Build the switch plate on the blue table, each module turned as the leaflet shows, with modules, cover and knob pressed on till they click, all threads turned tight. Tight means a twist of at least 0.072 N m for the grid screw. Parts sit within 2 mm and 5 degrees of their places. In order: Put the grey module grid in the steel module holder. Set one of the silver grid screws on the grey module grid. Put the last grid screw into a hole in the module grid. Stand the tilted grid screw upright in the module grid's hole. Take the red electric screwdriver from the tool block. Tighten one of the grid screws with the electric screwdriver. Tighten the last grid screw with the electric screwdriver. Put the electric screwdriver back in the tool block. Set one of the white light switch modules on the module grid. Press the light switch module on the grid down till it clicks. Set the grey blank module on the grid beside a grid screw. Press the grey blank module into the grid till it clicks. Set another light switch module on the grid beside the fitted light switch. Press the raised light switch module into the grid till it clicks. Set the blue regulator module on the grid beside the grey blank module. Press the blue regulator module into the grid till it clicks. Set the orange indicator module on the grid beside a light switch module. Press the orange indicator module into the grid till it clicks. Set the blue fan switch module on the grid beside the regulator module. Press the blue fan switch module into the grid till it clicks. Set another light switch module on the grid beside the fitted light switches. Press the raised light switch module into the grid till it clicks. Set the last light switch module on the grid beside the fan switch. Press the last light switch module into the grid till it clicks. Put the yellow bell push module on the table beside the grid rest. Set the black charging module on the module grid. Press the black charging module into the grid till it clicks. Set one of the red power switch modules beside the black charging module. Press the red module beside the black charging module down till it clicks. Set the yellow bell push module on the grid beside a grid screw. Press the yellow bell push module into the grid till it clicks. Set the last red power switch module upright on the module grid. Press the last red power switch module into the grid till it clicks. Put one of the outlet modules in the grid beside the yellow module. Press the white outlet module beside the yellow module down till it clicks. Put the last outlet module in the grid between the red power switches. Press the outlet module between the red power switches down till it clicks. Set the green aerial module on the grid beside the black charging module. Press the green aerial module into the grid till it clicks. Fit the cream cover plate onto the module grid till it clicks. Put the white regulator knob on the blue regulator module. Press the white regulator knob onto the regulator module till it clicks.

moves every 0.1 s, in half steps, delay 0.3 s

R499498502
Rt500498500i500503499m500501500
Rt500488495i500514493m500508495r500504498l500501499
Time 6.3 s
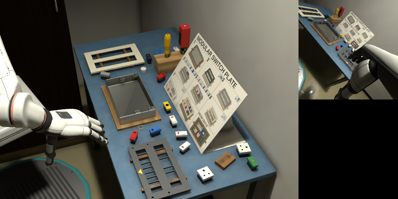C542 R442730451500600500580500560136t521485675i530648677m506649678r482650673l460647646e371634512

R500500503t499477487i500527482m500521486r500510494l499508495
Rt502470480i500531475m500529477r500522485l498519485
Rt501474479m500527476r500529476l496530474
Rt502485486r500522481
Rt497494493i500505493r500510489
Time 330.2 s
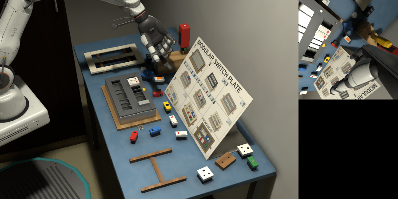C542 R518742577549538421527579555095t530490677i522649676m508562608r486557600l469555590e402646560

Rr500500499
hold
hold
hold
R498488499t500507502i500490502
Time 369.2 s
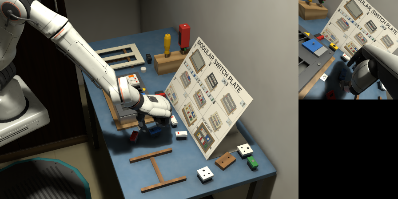C542 R506776518503600503591496541039t521525676i522608678m509562606r486557594l470556584e403643520

R498506503t500505501i500494500
R496516502498498499500
R496522502498496499500t500505500i500494500
R499520502t500506500i500494500
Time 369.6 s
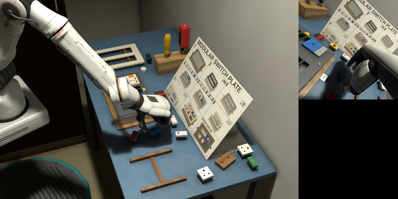C542 R506777518503600502591496541038t521525676i522607678m509562606r486557594l470556584e403643520

R499514502t500506500i500494500
Ri500494500
R497498500t500505500i499494500
Rt500505499i500494499m500500499r500500499
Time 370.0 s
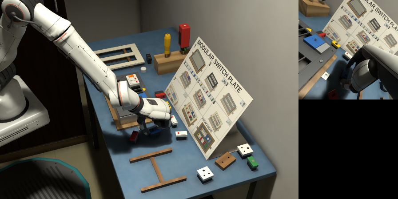C542 R506781518504600502591496542026t521533677i522599678m509562606r486557594l470556584e406645519

Rt501515496i501485496m500500496r500500496l500500497
Rt502524494i503477493m500499495l501500496
R499484502t502526493i503476492m500500495r500500496l501501496
R499464502500502500500t502527493i504475493m500500495r500500496l501501496
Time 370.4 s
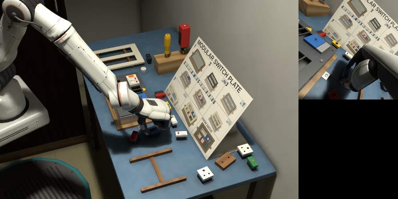C542 R506781518504600502591496542023t521535677i521596678m509562604r486557593l470556584e406645519

R496446505500510503500m500500495r500500496
R495438511498520506500m500500496r500501496l500501497
R494444515496526509500m500500496r500501496l500501497
R495458516497528510500m500500496r500501496l500501497
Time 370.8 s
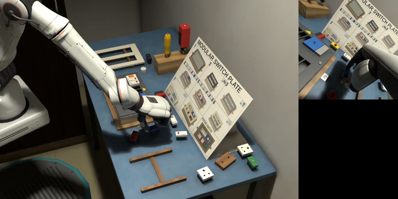C542 R506775519503600502592496539022t521535677i522595678m509561598r486557587l470557578e402642521

R497472515499528509500m500500496r500501496l500501497
R497480515497526508500m500501496r499501497l500501497
R495484514497524508500
R496486512499526509500m500502498r499502498
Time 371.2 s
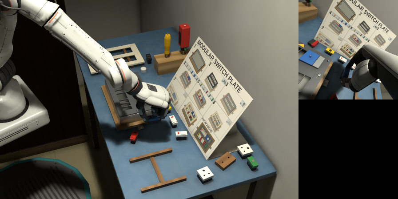C542 R505765521497600501598503519022t521536677i522595678m509561592r486558583l469558575e394638526

R496488512499526509500
R497488515499528509500
R497488515500530510500
R495486516502536511500
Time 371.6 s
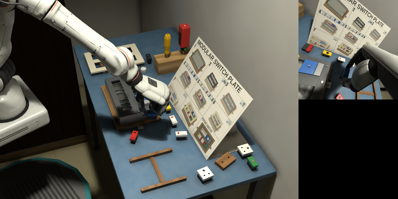C542 R504762524491600501600509500023t521536677i522595678m509563589r485560580l469559573e392637529

R493484520502544514500
R492480521501552516500
R491478526505564516500
R488476531508574516500
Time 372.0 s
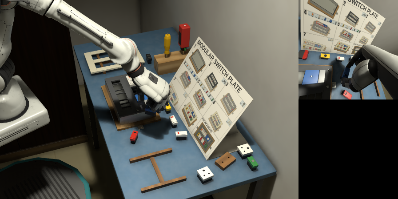C542 R502760528484598507595517473023t521536677i522595678m509564589r485560580l469559572e392637532

R484478533509578514500
R481482536507578510500
R480486538505580506500
R479488539502580504500
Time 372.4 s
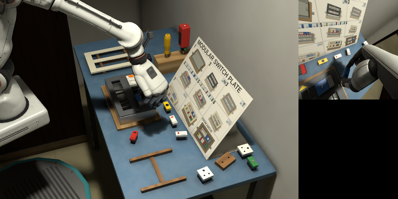C542 R500755535482596522566529430023t521536677i522595678m509564589r485560580l469559572e394637535

R478490541498580503500
R477494542493580503500
R478498544489578505500
R481502543487576508500
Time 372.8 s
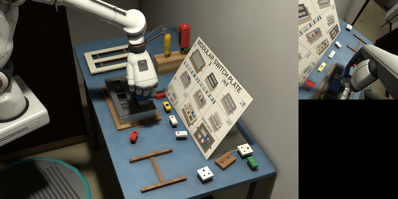C542 R497752543498595530513531406023t521536677i522595678m509564589r485560580l469559572e396638539

R484504545483578510500
R483506547482578514500
R484508545484576518500
R488512543488574521500
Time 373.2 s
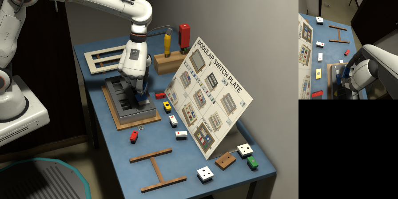C542 R494751551511598516455519413023t521536677i522595678m509564589r485560580l469559572e405644546

R489520542490572520500
R489532536493566520500
R491540523498544513500
R495540511503520507500
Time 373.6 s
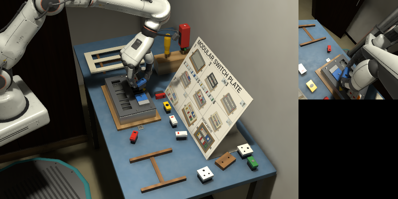C542 R491753560503600499413502450023t521536677i522595678m509564589r485560580l469559572e421658552

R496524505
R499508502
R497498500503500500500
R497498500
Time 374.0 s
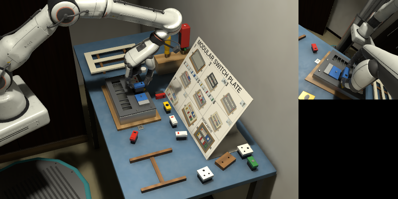C542 R490761563496600497405495469023t521536677i522595678m509564589r485560580l469559572e428666553

hold
hold
hold
hold
hold
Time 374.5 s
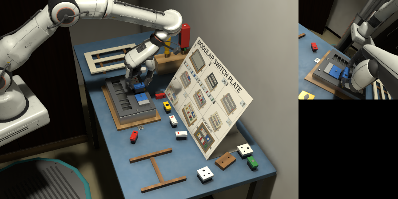C542 R490761563496600498405495469023t521536677i522595678m509564589r485560580l469559572e428666552

R497506500500502500500
R497516500
R496518499
R497514500
R497512500
R498512499
R498514499
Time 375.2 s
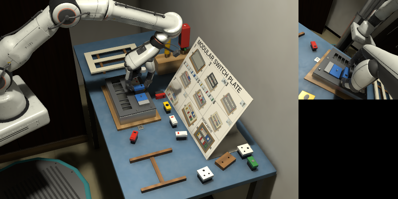C542 R490764563496600498405495470023t521536677i522595678m509564589r485560580l469559572e429667553

R498514499
R498514499
R498514499
hold
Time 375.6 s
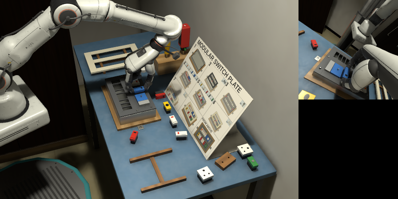C542 R490767563496600498405495470023t521536677i522596678m509564589r485560580l469559572e430668553

hold
Rt503520496i502481495r500501499
R498500499t501507499i501493499
R498498499t500499500i500501500r500499500
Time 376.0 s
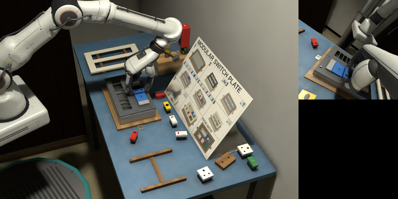C542 R490769563496600498405495470023t521535677i522596678m509564589r486560580l469559572e430669553

R498494499t500499500i500501500r500499500
R498480499t500498500i500502500
R500466500t500498500i500502500
R509468504502500497500t500495500i500506500m500499502r500500502l500499502
R523480509503500492500t500491500i500510500m500499508r500497504l501497504
R535492513504500488500t500493500m500499508r500498508l501498507
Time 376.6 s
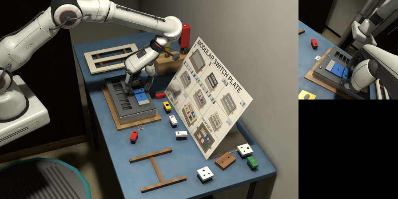C542 R490766563496600498405496470027t521533677i522599679m509564589r486559580l469559572e429668553

R541498515505500484500m500500509r500499506l501499505
R529508511504500488500m500500508r500500504l500499503
R514516505502498494500m500499507r500500503l500500502
R503522502i499500500r500500503l500500502
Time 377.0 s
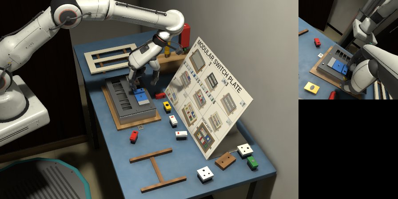C542 R498763566504600501405504470039t521525677i522608679m509562598r486557587l469556579e430669553

R500528500r500500503l501500502
R500524500i499498500r500500503l501500502
R499516502502500497500i500498500r500500503l501500502
Rl500500502
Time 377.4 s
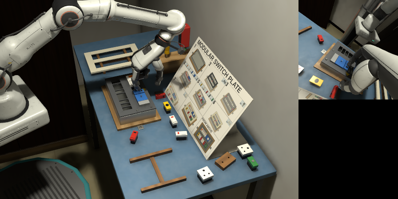C542 R500766567505600501405505470039t521525677i521609678m509561605r486557591l469556581e431671554

Rm500501501l500500502
R500512500
R502500501
R502484501
R500468500
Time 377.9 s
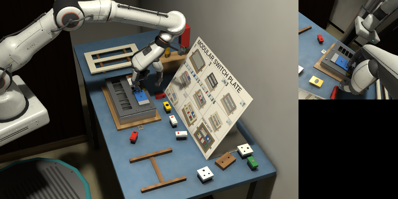C542 R499766567505600501405505470039t521525677i522608678m509562605r486557593l469556584e431671554

R501458496502496497500
R509464481500480500500
R521476468499462502500i500501500
R532496456498444503500
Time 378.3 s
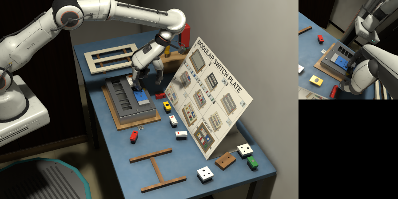C542 R500762567506600502405506469039t521525677i521607678m509562606r486557594l469556584e430668553

R539512447495432504500
R540522442495426504500
R540522442493426503500
R542522442493426500500
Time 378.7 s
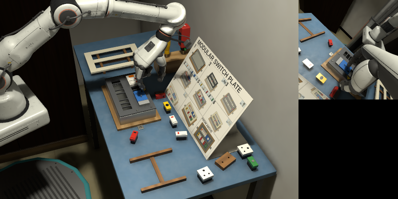C542 R505759559503600504421505439039t521525677i521608678m509562606r486557594l469556584e430669553

R542522442493424500500
R540520442493426500500
R538522444492426497500
R536528447494432495500
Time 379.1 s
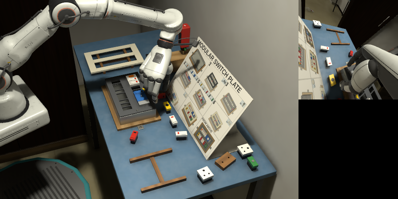C542 R514764547499600502465501406039t521525677i521608678m509562606r486557594l469556584e427665552

R530532455494442495500
R518534471495462496500
R507534487498482496500
R501520496
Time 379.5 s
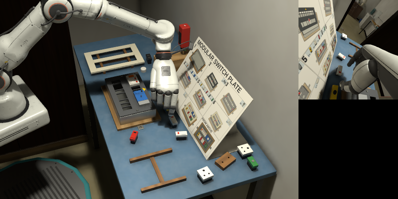C542 R523770535499600497517498401039t521525677i521608678m509562606r486557594l469556584e423658547

R498508499
hold
hold
R497510500500498500500t500506500i500495500
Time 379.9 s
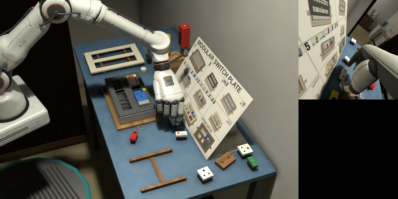C542 R525776532501600496530496405039t521525677i521608678m509562606r486557594l469556584e423659546

R499520502
R499524502t500506500i500495500
R499518502t500505500i500495500
Rt500505500i500495500
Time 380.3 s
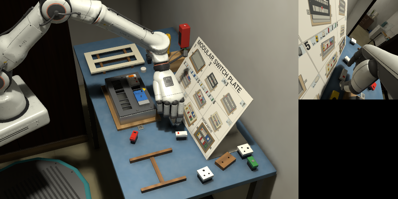C542 R525778532501600496530496405036t521527677i521606678m509562606r486557594l469556584e424660546

R497500498t500505500i500495500
Rt500505500i499495500
Rt500505500i499494500
Rt501505499i501494499m500500499
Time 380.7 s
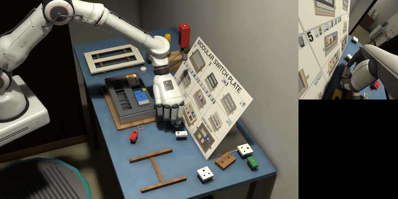C542 R525781532501600496530496405026t521534677i522600678m509562606r486557594l469556584e425661547

R497494500t501514496i502485496m500500496r500500496l501500497
R497478500t502523493i504477493m500499495
R496454502500502500500t502525493i503476493m500500495r500500496l501501496
R489420512500512500500t502526493i503476493m500500495r500500496l501501496
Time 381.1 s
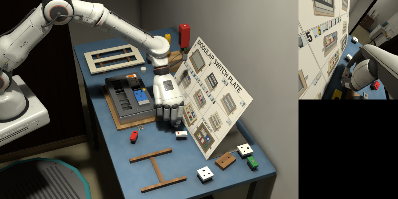C542 R525781532501600496530496405023t521536677i521598679m509562605r486557594l469556584e425661547

R477396525500526500500m500500496r500500496
R459398542500544500500m500500496r500501496l500501497
R445416559500562500500m500500496r500501496l500501497
R436442567499572502500m500500496r500501496l500501497
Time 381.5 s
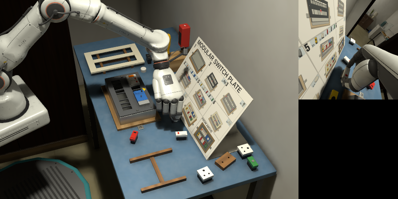C542 R523769534501600496524496403022t521536676i521596678m509562598r486557588l470557579e420656547

R433464572499576504500m500500496r500501496l500501497
R430480575502580504500m500500496r499501497l500501497
R432494574502580504500
R430506573502580504500m500502498r499502498l500501498
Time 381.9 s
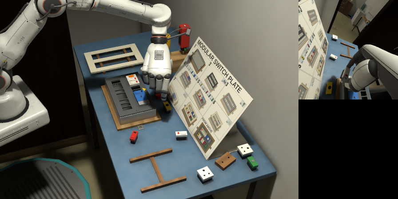C542 R512752546501600495477496403022t521536676i521596678m510562593r486558583l470558575e421658553

R430518573502580504500
R436528565504572505500
R444534556504564505500
R461536536503544502500
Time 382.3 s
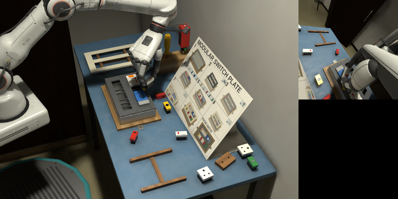C542 R497751563499600496426496433022t521536676i521596678m510563590r486560580l469560573e425664557

R479536519503522502500
R491524506503508502500
hold
hold
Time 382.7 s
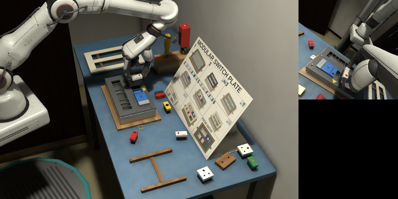C542 R487759573496600497406496467023t521536676i521596678m510564589r485560580l469560572e426666557

hold
hold
R498510499501500498500
R496520499502498497500
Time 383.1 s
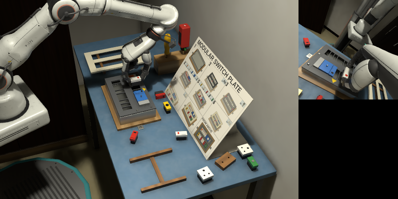C542 R486761574495600498405495469023t521536676i521596678m510564590r485560580l469560572e427666557

R496522499
R498518499
R498518499
R498518499
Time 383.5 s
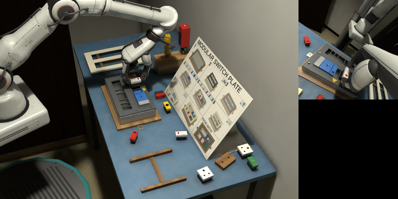C542 R486764574497600499405496468023t521536676i521596678m510564590r485560580l469560572e427666557

R498516499
R498514499
R498510499
hold
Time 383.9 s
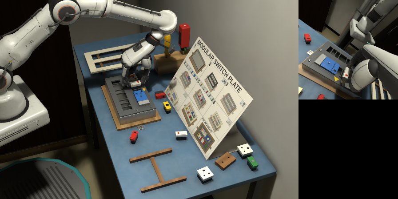C542 R486768574497600499405497468022t521537676i521596678m510564590r485560580l469560572e428668557

hold
Rt500513497i502488497
R498500499t500499500i500499500
Ri500501500
R497496500t500498500i500501500
R497482500t500498500i500502500
R500468500t500498500i500502500
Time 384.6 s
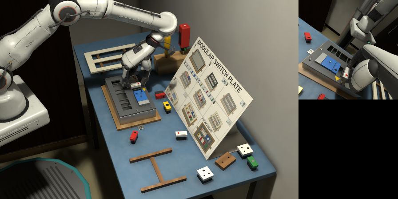C542 R486769574497600499405497468025t521535676i521598678m510564590r485560580l469560572e428668557

R510468503501500496500t500492500i500508500m500498506r500500504l501497503
R523478509501502491500t500491500i500508500m499499508r500498505l500498504
R537488514504502488500m499500508r501496506l501497508
R540496517505500486500m499500509r500498508l501499505
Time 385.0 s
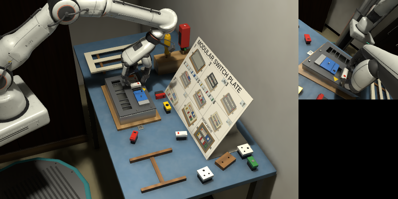C542 R487764574498600499405498468030t521532676i521602678m510564591r486560580l469559573e427666557

R529508511504500491500m500499507r500500506
R511518505m500500503r500501505l500500502
R504522501m500500503r500500503l500500502
R500526500r500500503l500500502
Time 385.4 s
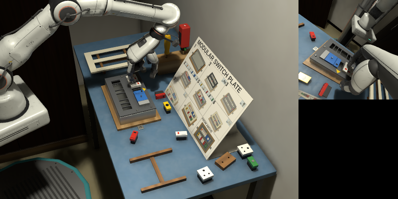C542 R495764578505600502405506469039t521524676i521608678m509562602r486557590l469556580e428669558

R500526500501500496500l501500502
R500514500i500500501l501500502
Ri501499501
Rl500499502
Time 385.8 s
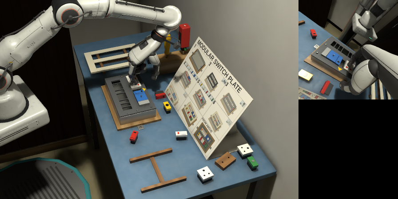C542 R496766578505600501405506470040t521524676i521609677m509562605r486557593l469556582e430671558

R500512500
R501500498
R501484498
R500466497502498497500l501500500
R499452492502492497500
R508454476503474490500i499500500
